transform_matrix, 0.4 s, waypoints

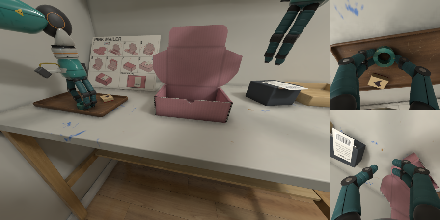R 559 -200 979, 20 1 -98, -75 64 -15, 32, tips 0 -25 146, 12 24 146, -12 24 146. L 492 388 822, -1 0 -100, 25 97 0, 40, tips 0 29 145, 12 -29 146, -12 -28 146. Base. Head 12 28. Camera 191 19 987, 86 18 -47, 21 -98 0
right matrix: -0.629 -0.751 0.201 0.559 -0.766 0.643 0.007 -0.200 -0.135 -0.149 -0.980 0.979; gripper: 0.032; thumb: 0.000 -0.025 0.146; index: 0.012 0.024 0.146; middle: -0.012 0.024 0.146
left matrix: -0.967 0.254 -0.007 0.492 0.254 0.967 -0.002 0.388 0.007 -0.004 -1.000 0.822; gripper: 0.040; thumb: 0.000 0.029 0.145; index: 0.012 -0.029 0.146; middle: -0.012 -0.028 0.146
base: 0.000 0.000 0.000
head: 0.210 0.487

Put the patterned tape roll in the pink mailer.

right matrix: -0.629 -0.751 0.201 0.560 -0.766 0.643 0.007 -0.200 -0.135 -0.149 -0.980 0.979; gripper: 0.033; thumb: 0.000 -0.026 0.146; index: 0.012 0.025 0.146
left matrix: -0.964 0.264 -0.005 0.492 0.264 0.964 -0.001 0.387 0.004 -0.002 -1.000 0.849; gripper: 0.026; thumb: 0.000 0.015 0.142; index: 0.012 -0.018 0.144; middle: -0.012 -0.019 0.145
head: 0.223 0.479
